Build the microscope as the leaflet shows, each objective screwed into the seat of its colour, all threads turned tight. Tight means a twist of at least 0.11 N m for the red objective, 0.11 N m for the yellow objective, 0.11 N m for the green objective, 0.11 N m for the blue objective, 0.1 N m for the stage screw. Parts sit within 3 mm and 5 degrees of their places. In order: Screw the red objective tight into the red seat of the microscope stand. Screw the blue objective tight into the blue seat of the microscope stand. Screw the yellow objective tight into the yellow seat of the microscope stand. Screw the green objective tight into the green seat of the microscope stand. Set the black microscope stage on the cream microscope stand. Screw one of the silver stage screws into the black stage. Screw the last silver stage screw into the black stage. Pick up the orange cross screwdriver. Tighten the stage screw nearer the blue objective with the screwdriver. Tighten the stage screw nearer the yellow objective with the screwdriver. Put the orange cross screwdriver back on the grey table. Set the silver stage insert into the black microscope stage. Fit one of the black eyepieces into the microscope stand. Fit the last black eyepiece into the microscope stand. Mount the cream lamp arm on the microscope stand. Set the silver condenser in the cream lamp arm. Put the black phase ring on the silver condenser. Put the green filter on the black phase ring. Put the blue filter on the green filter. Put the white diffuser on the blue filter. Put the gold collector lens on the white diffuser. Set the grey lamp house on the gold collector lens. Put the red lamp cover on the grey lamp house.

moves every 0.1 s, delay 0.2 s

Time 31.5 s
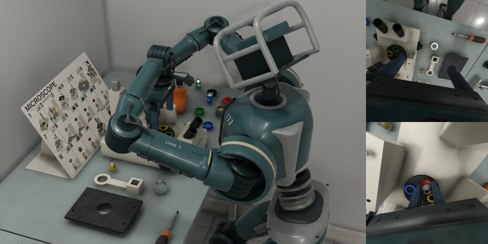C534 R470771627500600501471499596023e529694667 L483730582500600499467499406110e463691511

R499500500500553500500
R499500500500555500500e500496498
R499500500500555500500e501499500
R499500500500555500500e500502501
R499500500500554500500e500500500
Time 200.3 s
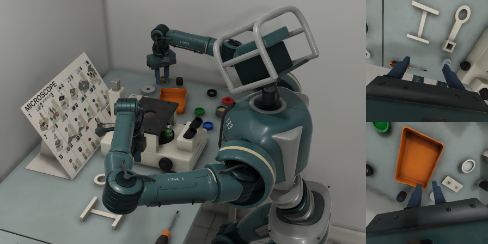C534 R477772711500600501413501450027e545723681 L461753546499600499526501596084e465705471

B500480522
B500474528
B500469532
B501466536
B501466536
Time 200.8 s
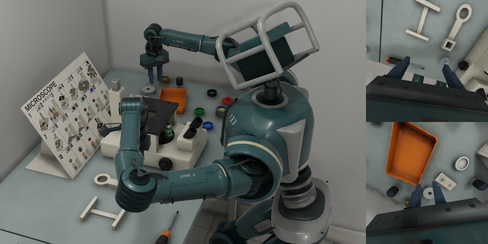C534 R468772713500600501417501444027e540723687 L464753548499600499519501598084e473705473

B501468535
R500500499 B500470533
B500474528
B500480522
B500487515
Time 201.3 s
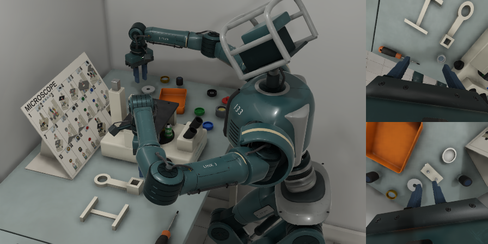C534 R453772716500600501425501434027e527723699 L471753551499600499506501600084e489705478

B500494507
hold
hold
hold
hold
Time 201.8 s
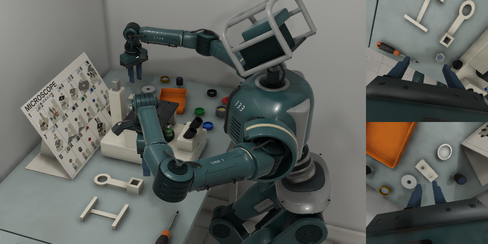C534 R449772716500600501428501431027e522723703 L472753552499600499503501600084e494705481

R498501499500488500500
R496502498500475500500
R496504497500464500500
R496506497500458500500
R497508498500455500500
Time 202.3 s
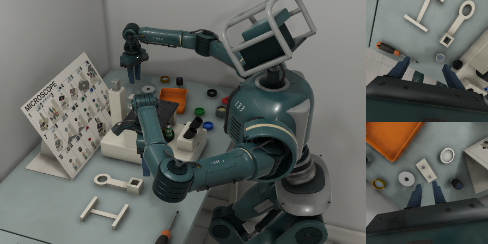C534 R448772716500600501446501416027e522724702 L472753552499600499503501600084e494705480

R497508498500455501500
R497507498500463501500
R498505499500473500500
R499503500500485500500
hold
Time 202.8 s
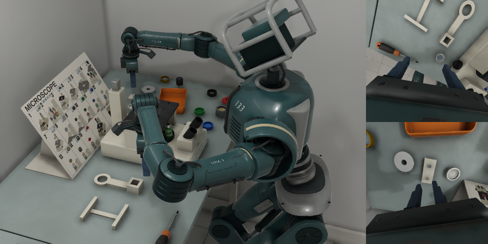C534 R446776715500600501517501401027e520725701 L472753552499600499503501600084e494705480

R500500500
hold
hold
R500510499
R500520499
R500525499500500499500
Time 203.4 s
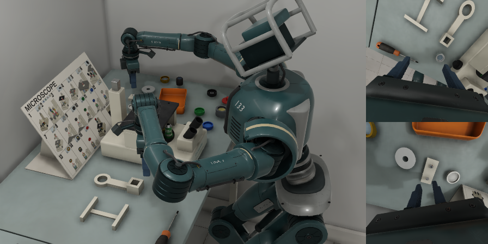C534 R446777715499600501525501403027e520725701 L472753552499600499503501600084e494705480

R499523499
R499517499
R500511500
R500505501
R500502500
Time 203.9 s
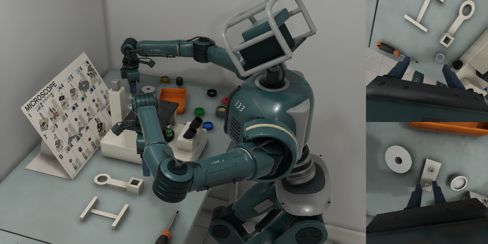C534 R446788714500600501525501403027e519729700 L472753552499600499503501600084e494705480

hold
hold
R500500501500500500473
hold
hold
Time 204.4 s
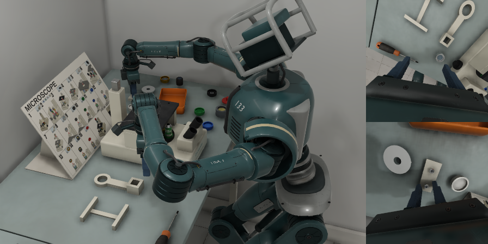C534 R446789714500600501525501403027e519730700 L472753552499600499503501600084e494705480

hold
hold
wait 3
R500487499500498500500
R501472497500495500500
R502460490500487500500
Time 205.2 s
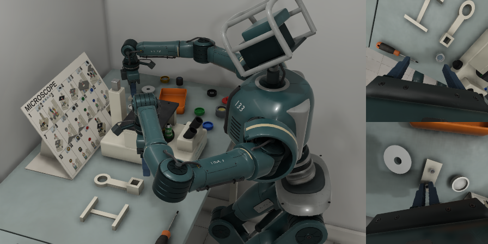C534 R446789714500600501525501403010e519730700 L472753552499600499503501600084e494705480

R504457482500478500500
R506458472500472500500
R509461463500467500500
R510468457500463500500
R510473454500461499500
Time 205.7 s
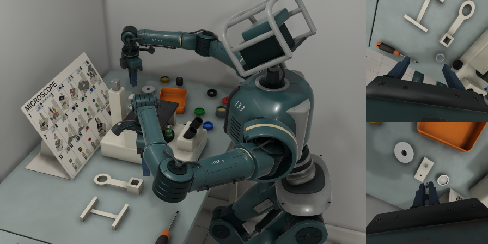C534 R447770707500600501552501415010e522723703 L472753552500600499503501600084e494705480

R510477452499459499500
R510480451499458499500
R510483452500457500500e495492496
R511485452500457500500
R511486452499456499500e490492492
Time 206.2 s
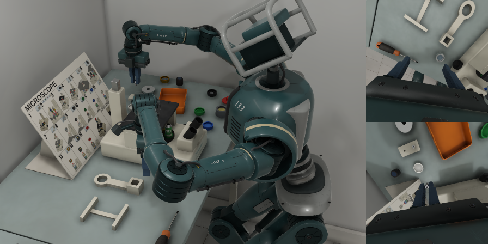C534 R453756683500600502596501471010e522719703 L472753552500600499503501600084e494705480

R510488452499456499500e490487491
R510490452500456500500e488487489
R510490452500457500500e487485487
R511491450499457499500e485486484
R511492449499457499500e482490481
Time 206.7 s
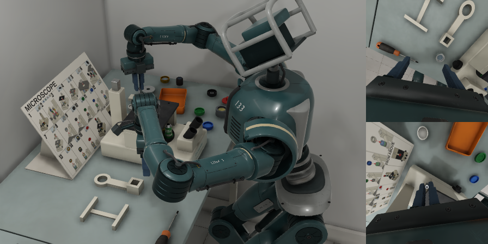C534 R459749657500600502587499550010e517713699 L472753552499600499503501600084e494705480

R512494448499458500500e482486478
R512495447499459500500e482485476
R512495446500462500500e480489472
R511497447500465500500
R511500448499469500500
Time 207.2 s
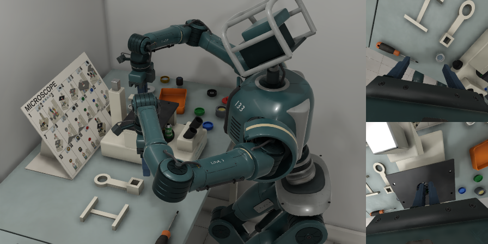C534 R465745630500600501526499596010e509706688 L472753552499600499503501600084e494705481

R511503452499474499500
R508506464499482500500
R505507477500489500500
R503505489500495500500
hold
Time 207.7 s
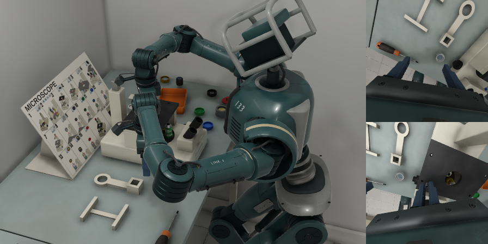C534 R470745605500600501475499597010e499705672 L472753552499600499503501600084e494705481

hold
hold
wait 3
R500501501
R500503501
R500505501
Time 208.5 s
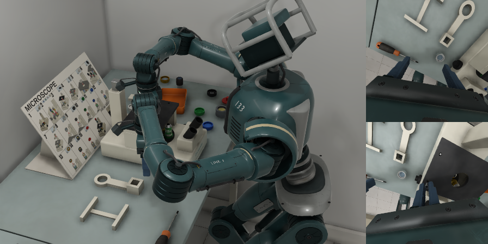C534 R471747602500600501471499596010e497705670 L472753552499600499503501600084e494705480

R500506501
R500506502
R500505501499500501500
R500505501
R501506500500500500500
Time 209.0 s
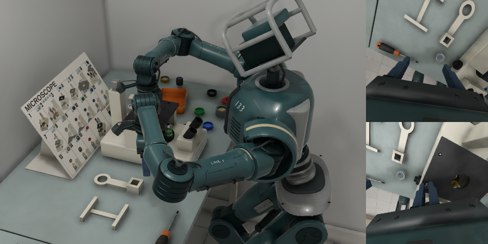C534 R471749603500600501471499596010e498707671 L472753552499600499503501600084e494705480

R500506500
R500506500
R500505500
R500505500
R500504500
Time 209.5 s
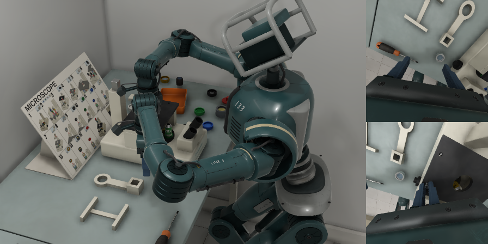C534 R471752603499600501471499596010e498708672 L472753552499600499503501600084e494705480

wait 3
R500500500
R500501500
hold
hold
R500501500500522500500
R500501500500543500500e501493499
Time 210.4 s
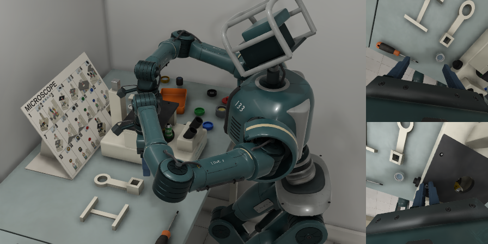C534 R471754603499600501471499596010e497709672 L472753552499600499503501600084e494705480

R500501500500553500500
R500501499500554500500
R500501499500553500500
R500501499500553500500
R500501499500553500500
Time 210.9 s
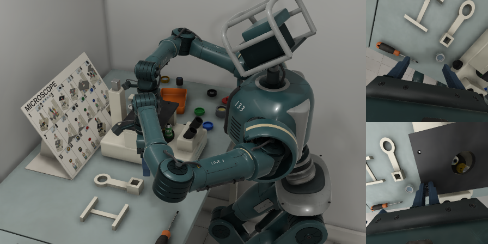C534 R471754603499600501539499592010e498706672 L472753552499600499503501600084e494705480

R500501499499552500500e502491500
R500501499499553500500
R500501499500553500500
R500501499500552500500
R500501499500553500500
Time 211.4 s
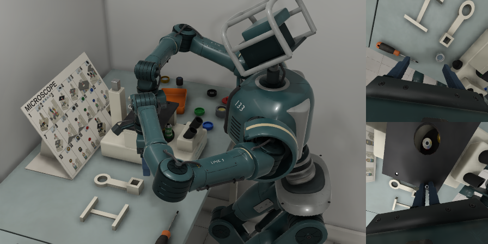C534 R471754603499600501598501520010e499703672 L472753553499600499503501600084e494705480

R500501499499553500500
R499501499499553500500e503491499
R499501499500553500500
R499501499500554500500
R499501499500553500500
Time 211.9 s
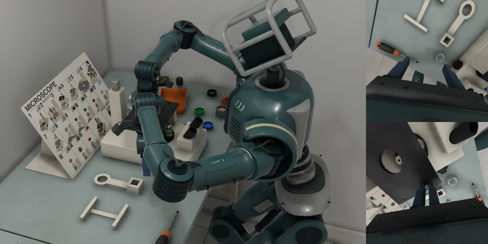C534 R471754603499600501572501431010e500699672 L472753552499600499503501600084e494705480

R500501499500553500500
R500501499500553500500
R500501499499553500500
R500501499499554500500e504487497
R500501499500554500500
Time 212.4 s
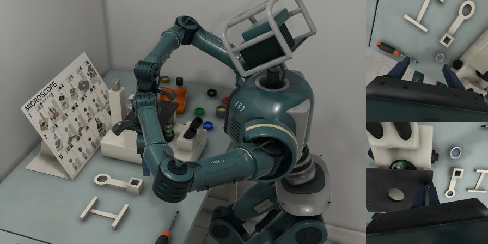C534 R471754603500600501484501401010e501695671 L472753552499600499503501600084e494705480

R500501499500553500500
R500501499500553500500
R500501498500554500500
R500501498500550500500
R500501498499531500500
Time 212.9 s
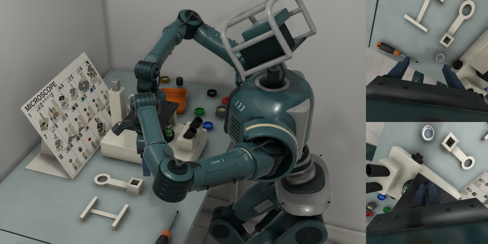C534 R471754603499600501409500458010e503688670 L472753552499600499503501600084e494705480

hold
hold
R500501498500500500500
hold
hold
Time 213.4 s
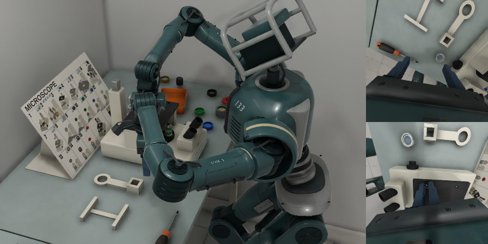C534 R471754603499600501400499505010e504686669 L472753553499600499503501600084e494705480

R500500500500500500500
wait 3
R500500499500498500510
R500500498499493500509
R500500499499475500500
R500500500500457500500
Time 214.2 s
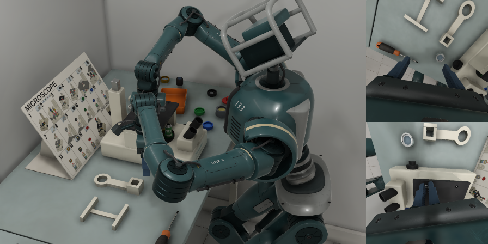C534 R471754603499600502400499505013e504685668 L472753552499600499503501600084e494705480

R500501500500447500500
R500501500500445500500
R499500501500445500500
R500500500500445500500
R500500500500445501500e498507502
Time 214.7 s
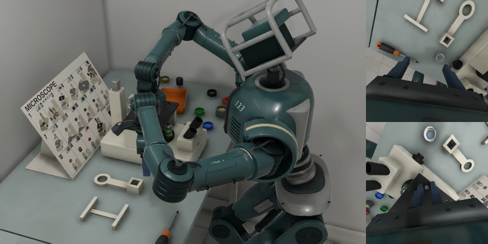C534 R471754603500600501423500437019e502691670 L472753552499600499503501600084e494705480

R500500500500445501500
R500499500500446500500
R500501500500445500500
R500501500500445500500
R500500501500445500500
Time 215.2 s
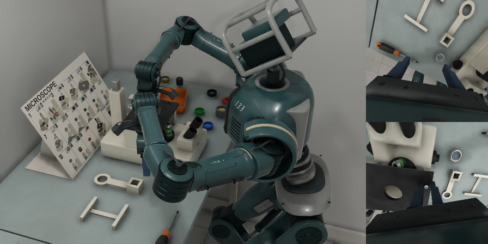C534 R471754603499600501512501401019e501696671 L472753552499600499503501600084e494705480

R500500500500445500500e498506500
R500500500500445500500
R500500500500445500500
R500500500500445500500
R500500500500445500500
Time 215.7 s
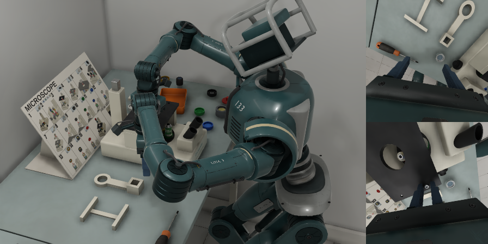C534 R471754603499600501590501457019e499701672 L472753552499600499503501600084e494705480

R500500500500444500500
R500501500500445500500e499504500
R500500500500445501500
R501500500500445500500
R500500500500445500500
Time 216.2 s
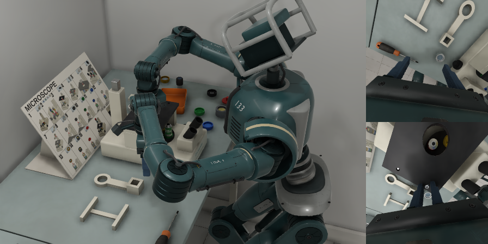C534 R471754603500600501584500554019e498705672 L472753552499600499503501600084e494705480

R500500500500445500500
R500500500500446500500
R500500500500445500500e499504500
R500500500500444500500
R500500500500445500500
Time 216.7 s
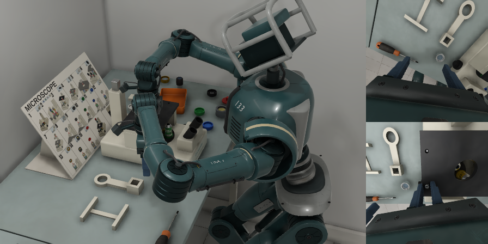C534 R471754603499600501501499600019e498709672 L472753552499600499503501600084e494705480

R500501500500449500500
R500500500500467500500
hold
hold
hold
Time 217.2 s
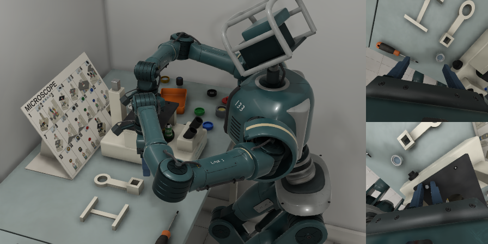C534 R471754603500600501423499564019e497711672 L472753552499600499503501600084e494705480

R500500500500501500481
R500500500500506500500
R500500500500524500500
R501500500500544500500e502492501
R501500500500554500500
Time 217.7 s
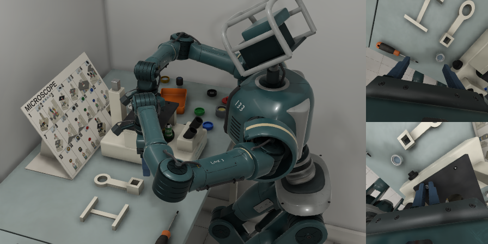C534 R471754603499600501427499568010e497711672 L472753552500600499503501600084e494705480

R501500500500555500500
R501500499500557500500
R501500499500556500500
R501500499500556500500
R501500499500556499500
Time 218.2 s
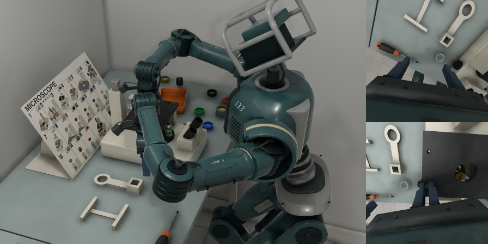C534 R471754603499600501516499599010e498708672 L472753552500600499503501600084e494705480

R501500499499556499500
R501500499499556500500e502491500
R501500499500555500500
R501500499500556500500
R501500499500557500500
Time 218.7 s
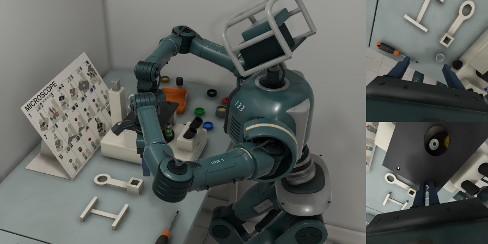C534 R471754603499600501592500538010e498705672 L472753552499600499503501600084e494705480

R501500499500556500500
R501500499500555500500
R501500499499556500500e503489499
R501500499499556500500
R501500499500556500500
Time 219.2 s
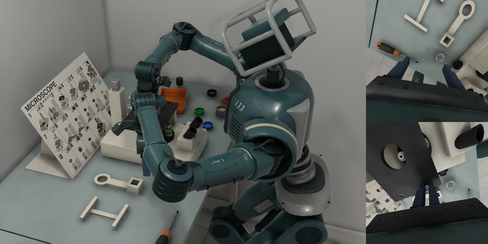C534 R471754603499600501581502441010e499701672 L472753552500600499503501600084e494705480

R501500499500556499500
R501500498500556499500
R501500498500556500500
R501500498499555500500e504488497
R501500498499556500500
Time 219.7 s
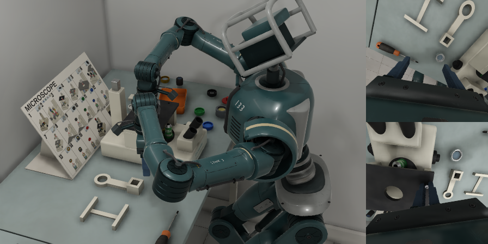C534 R471754603499600501491501400010e501696671 L472753553500600499503501600084e494705480

R501500498499556500500
R501500498500556500500
R501500498500555500500
R501500498499555500500
R501500498499552500500
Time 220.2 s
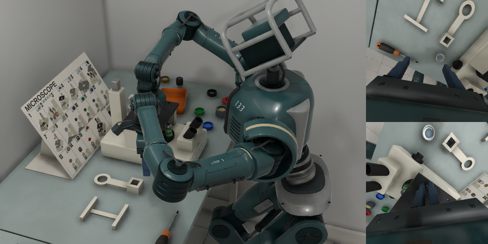C534 R471754603499600502410500456010e503690670 L472753553500600499503501600084e494705480

R501500498499533500500
hold
hold
R501500498500500499500
hold
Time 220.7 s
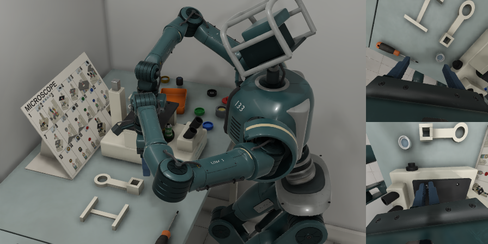C534 R471754603499600501401499514010e504686669 L472753553500600499503501600084e494705480

hold
R500500500500500500500
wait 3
R500500499500498500510
R501500498499493500500
R500500498499475500500
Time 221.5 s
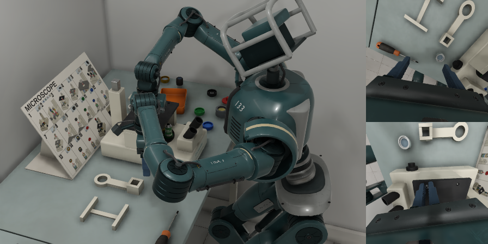C534 R471754603499600502401499515010e504686668 L472753552499600499503501600084e494705480

R500500500500456500500
R500500500500447500500
R500500500500444500500
R500500500500444500500
R500500501500444500500
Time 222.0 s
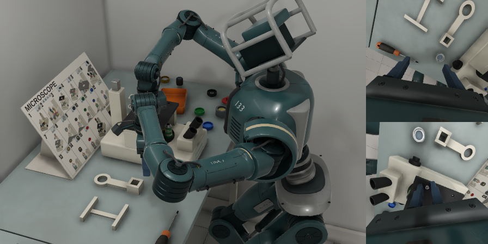C534 R471754603499600501408500462020e503690670 L472753552499600499503501600084e494705480

R500500501500444500500e498508503
R500500500500443500500
R500500500500444500500
R500501500500444500500
R500501500500445501500
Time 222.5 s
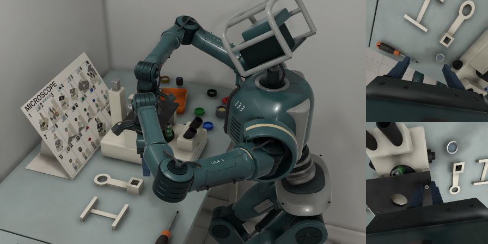C534 R471754603500600501485501401020e501696671 L472753552499600499503501600084e494705480

R500500500500444500500
R500500500500444500500e499506502
R500500500500444500500
R500500500500444500500
R500500500500445500500
